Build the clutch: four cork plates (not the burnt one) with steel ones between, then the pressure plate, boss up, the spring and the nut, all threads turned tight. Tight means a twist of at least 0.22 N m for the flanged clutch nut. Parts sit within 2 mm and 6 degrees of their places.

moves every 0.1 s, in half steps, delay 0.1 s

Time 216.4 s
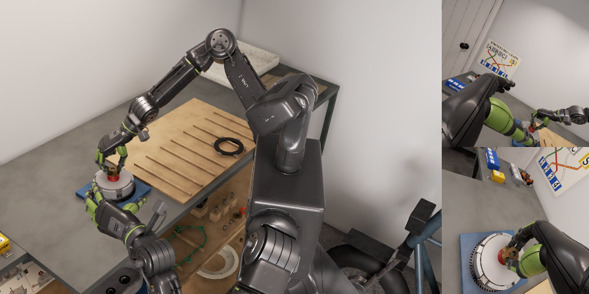C535 R437747562501600499402501479020t515529624i525564626m506564625r490541556l478541551e515653595 L457700478497523597597524498096t515512623i521394624m504394625r487393622l472396602e512749386

R502498501502548501500r500502499e494514509
R501498503500550500500t501521493i497487496m499490496e491524516
R501498503500558500500t501519493e485532515
R501498503500576500500m500491496e471544508
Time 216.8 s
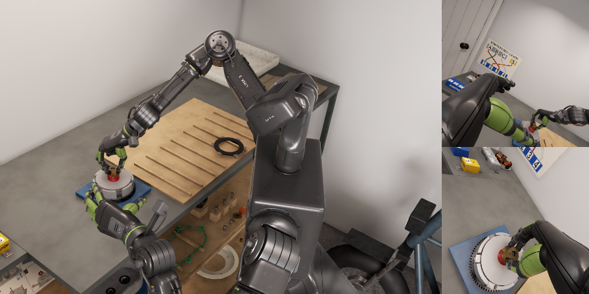C535 R437747562500600500402500518020t515529624i524564626m506564625r490543556l478542551e513658598 L457699478497523597597524498096t515512623i521394624m504394625r487393622l472396602e512749386

R501498503500592500500t501520493e454552496
R501496503502600501500t502523492i498486495m500490496e443546477
R504496502503588499500t501516495i498491497m500493497e444552477
R504496502501546498500t501504499i499498499m500498499
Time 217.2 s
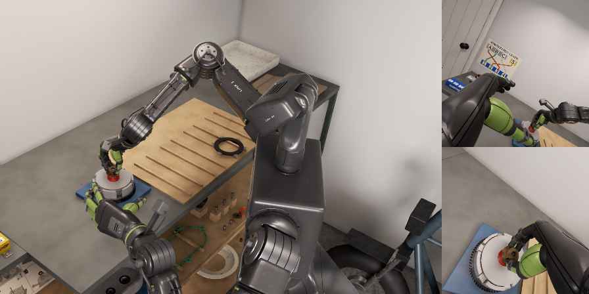C535 R437747562500600500435500576020t514529624i525563626m506564625r490543556l478542551e503669595 L457700478497523597597523498096t515512623i521394624m504394625r487393622l472396602e511749386

R504496502500508500500t501498500i500502500m500501500
R504496502500492500500t501497500i500504500m500504500
R504496502500486500500t500494500i500509500m499507500r500499501l500500501
R502498501500476500500t500493500i499509500m500508500r500498504l501498503
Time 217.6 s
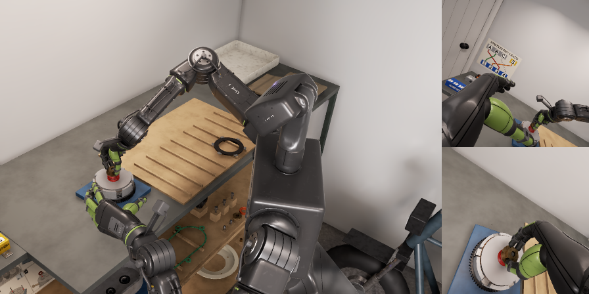C535 R437747563500600500434500575028t515525624i524568626m506568625r490543556l478542551e503670596 L457699478497523597597524498096t515512623i521394624m504394625r487393622l472396602e512749386

R502500501500458500500t500496500i499506500m500505500l500499503
R502500501500430500500i500501500r500499507l501498505e544516550
R504500502498410499500r500499505l500499503e558508554
R504498502498402499500r500500504e559500546
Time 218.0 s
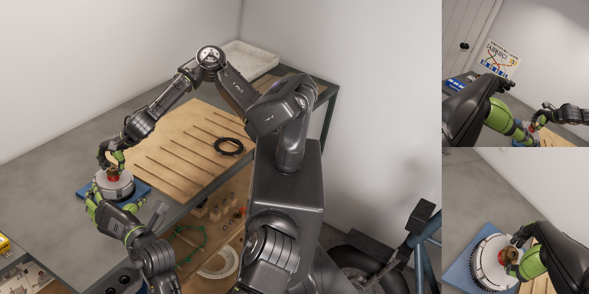C535 R437747563501600500407501537037t515521624i524573626m506573625r490541563l478539556e511671605 L457700478497523597597524498096t515512623i521394624m504394625r487393622l472396602e512749386

R503496499499404502500r500500502l500500502e547486528
R502498501499420502500r500500502e527474507
R502498501497438501500e514476497
R500496500499444502500l500500502
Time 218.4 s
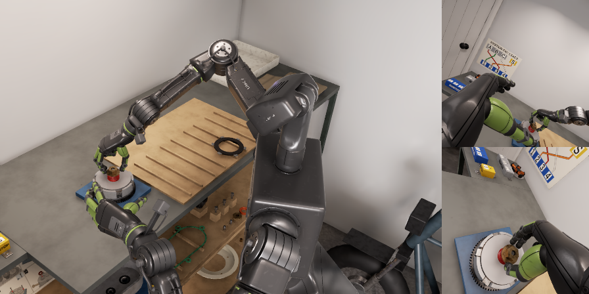C535 R437747563501600500403501477037t515521624i524573626m506573625r490540565l478539558e518667608 L457699478497523597597524498096t515512623i521394624m504394625r487393622l472396602e512749386

R500496500499444502500r500500501
R502498501500442500500l501500501
R504500502500440500500
R504498502500438500500
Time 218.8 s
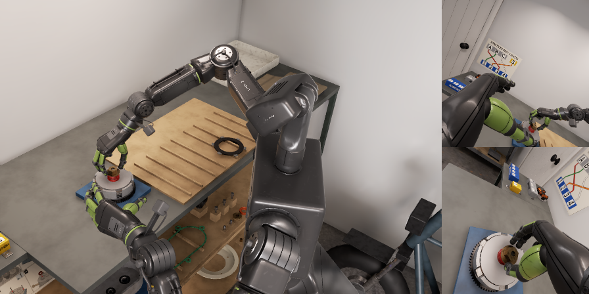C535 R437747563500600500421500439037t515521624i524573626m506573625r490540566l479539559e519677613 L457699478497523597597524498096t515512623i521394624m504394625r487393622l472396602e512749386

R502498501500432500500e477534497
R503500499500426500500
R503498497500418500500
R503498497500410500500e432476440
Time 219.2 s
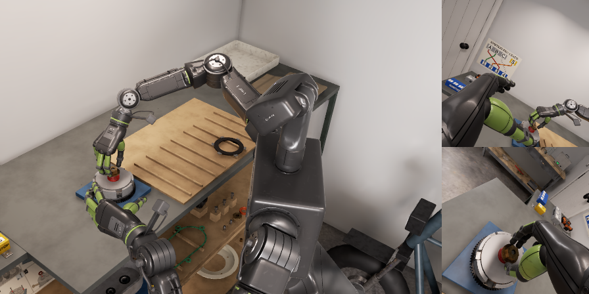C535 R438747563501600500464501407037t515521624i524573626m506573625r490540566l479539559e511681609 L457699478497524597597524498096t515512623i521394624m504394625r487393622l472396602e512749386

R501494498499426502500e440476441
R499494497497464503500
R503498499499490502500
hold
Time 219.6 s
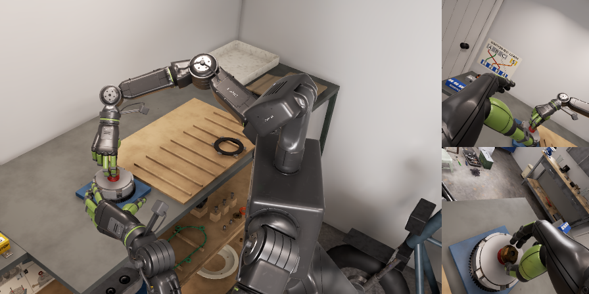C535 R437747563500600500497500400037t515521624i524573626m506573625r490540566l479539559e504678602 L457700478497523597597524498096t515512623i521394624m504394625r487393622l472396602e512749386

hold
R502498501501532498500
R500498500500560500500t500505500i500493499m500495500e540484529
R503496499500548500500
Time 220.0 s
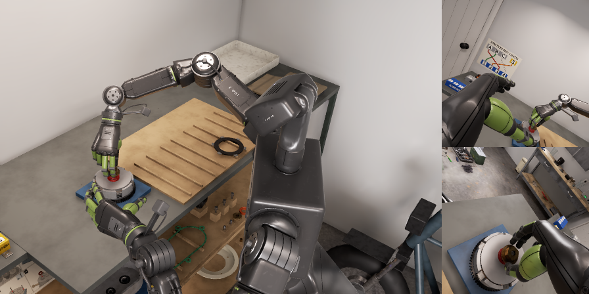C535 R437747563500600500476500403035t515522624i524571626m506572625r490540566l479539559e508676605 L457700478497523597597523498096t515512623i521394624m504394625r487393622l472396602e512749386

R504498500500522500500i500494500
R503500499500510500500t500504500i500496500m500495500
R501498498500508500500t500504500i499501500m500495500
R502498501500508500500
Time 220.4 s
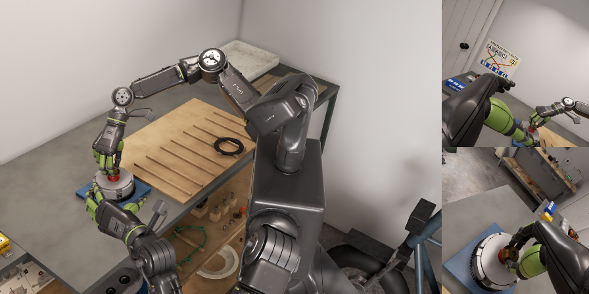C535 R437747562501600500464500407024t515527624i524566625m506566625r490540566l479539559e511674606 L457699478497523597597524498096t515512623i521394624m504394625r487393622l472396602e512749386

R502498501500512500500t500500499i499499500m500499500
R504500502500520500500t501510497i499493499m500495498r500500499l500500499
R502500501500532500500t502520494i499487497m499490496r500500497l500500497e518490509
R502500501502556501500t503527491i499485496m499486494
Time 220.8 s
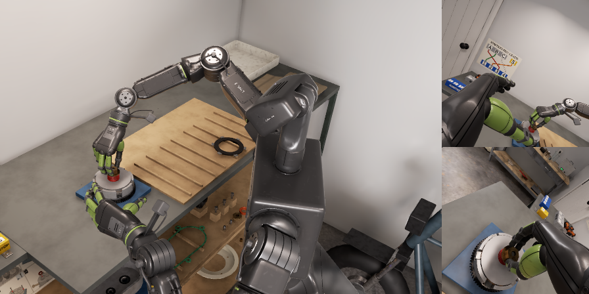C535 R437747562501600499450500414021t515529624i523565625m506565625r490540565l479539558e513673607 L457699478497523597597524498096t515512623i521394624m504394625r487393622l472396602e512749386

R502500501502580501500r500500497
R502498501502570501500t503526490i498486495m500486494r500500497l501500498
R502498501500546500500l501501498
R499498502500532500500r499500497l501501498
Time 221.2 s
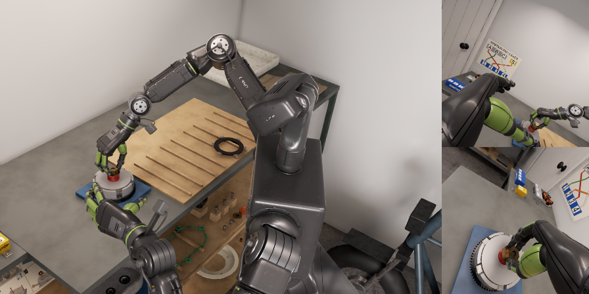C535 R437747562500600500416500446019t515530624i525563625m507565625r491540561l479540555e515658601 L457699478497523597597524498096t515512623i521394624m504394625r487393622l472396602e512749386

R501498503500528500500i497488496m499486494r499500497l500500498e494464463
R501498503502528501500t502523492i497489496m499487495l500500498e496478477
R502498501503528499500t501525491i497487496m499486494r500501497l500500498e499492491
R502498501501528498500l500501498e501498498
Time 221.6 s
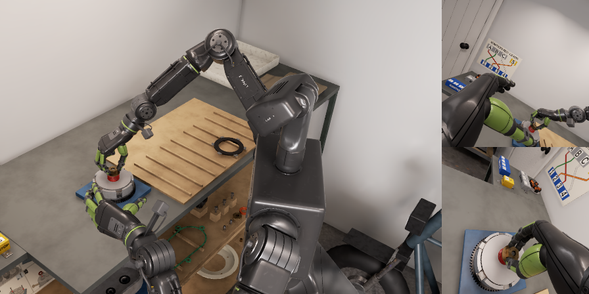C535 R437747562501600500406501465019t516530624i524564625m506565625r490540558l479540553e515653595 L457699478497523597597524498096t515512623i521394624m504394625r487393622l472396602e512749386

R501498503500532500500t500519494i498490497m499489496e501500498
R501498503500538500500t500517494i498491497m500490496r500501499l500501499e499500497
R502498501500542500500t501520494i498489497m500489496r500501499e497506503
R501498503500542500500t501523492i498488496m500487495e494514510
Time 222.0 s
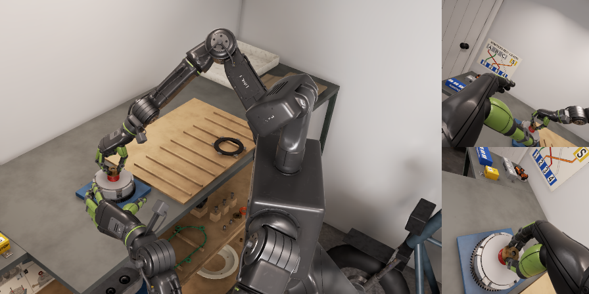C535 R437747562501600500400501491019t516530624i524564625m506565625r490542557l478541551e515654596 L457699478497523597597524498096t515512623i521394624m504394625r487393622l472396602e511749386

R501498503500542500500t500517494i498491497m499490496r500501499e493520512
R501498503502554501500r499501499e485528511
R501498503502578501500t501520493i497490497m500489496e467542506
R501498503502598501500t501523492i498488496m500487495e450554495
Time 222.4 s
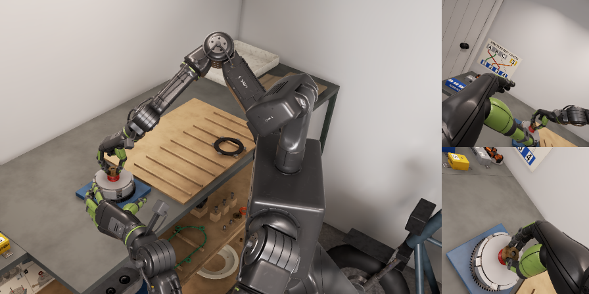C535 R437747562501600500406501533019t516530624i524564625m506565625r490543556l478542551e511660598 L457699478497523597597524498096t515512623i521394624m504394625r487393622l472396602e512749386

R501498503500606500500t501526490i498487495m500486494e439558479
R503498503500584500500t500515496i499493498m500493497e448556483
Rt500501500i499500500m500499500
R504496502501504498500t500498500i500503500m500502500
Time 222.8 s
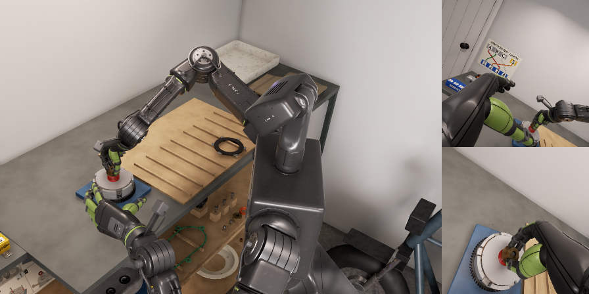C535 R437747562500600499438501579020t515529624i524563625m506565625r489543556l478542551e502670595 L456700478497523597597523498096t515512623i521394624m504394625r487393622l472396602e512749386

R506496502500492500500t501497500i500505500m500504500
R504498502500484500500t500494500i500508500m500507500r500499502l500499501
R502500501500472500500t500493500i499508500r500499504l501498503e515510521
R502500501500452500500t499495500i499505500l501498505
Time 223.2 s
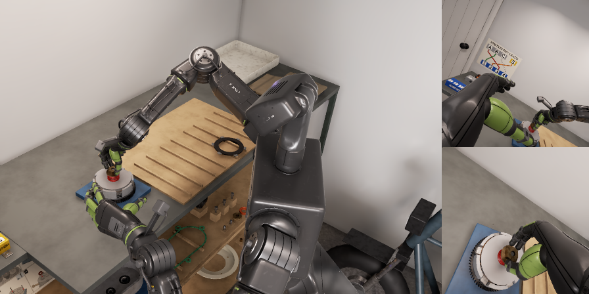C535 R437747563501600500429501570033t516523624i524571625m506571625r490542558l478541552e504670598 L457699478497523597597524498096t515512623i521394624m504394625r487393622l472396602e512749386

R502500501500426500500i500501500r500499506
R504498502498408499500e558500549
R504498502497400501500r500500503l500500502e558496543
R503496499497408501500r500500502l500500502e545482523
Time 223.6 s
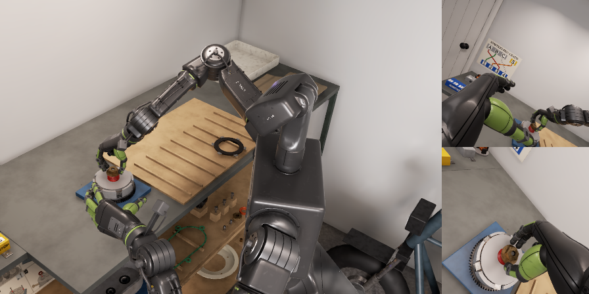C535 R437747563501600500401501514036t515521624i524572625m506572626r490541563l479539556e515671608 L457699478497523597597524498096t515512623i521394624m504394625r487393622l472396602e512749386

R503498499497426501500r500500502e526478506
R500496500499438502500t500501500l500500502
R500496500499442502500r500500502
R502498501500442500500l501500501
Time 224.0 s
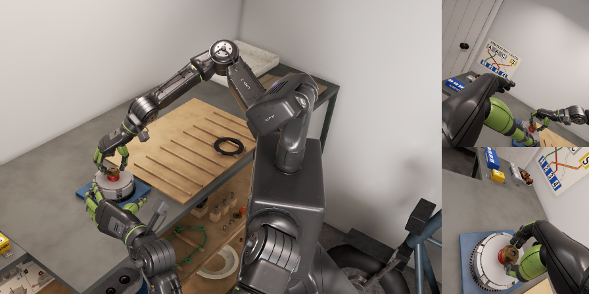C535 R437747562501600500407501464036t515521624i524572625m506572626r490541565l478539559e519670610 L457700478497523597597523498096t515512623i521394624m504394625r487393622l472396602e512749386

R502498501500442500500
R504500502499440502500
R504500502500436500500
R504498502500430500500
